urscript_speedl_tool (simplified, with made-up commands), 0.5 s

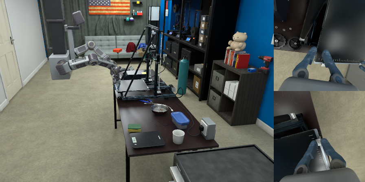R -187 741 1869, 1 100 0, -99 1 -17, 10. L -202 735 2145, 46 86 -21, 16 -32 -93, 15. Base. Camera 858, 0 38 93, 100 -1 0

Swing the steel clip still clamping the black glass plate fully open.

right: speedl(in_tool([0.000, 0.000, 0.000, 0.00, 0.00, 0.00]), a=5)
right: rq_move(255)
left: speedl(in_tool([0.000, -0.001, 0.000, 0.00, 0.00, 0.00]), a=5)
left: rq_move(203)
set_base([0.000, 0.000, 0.000])
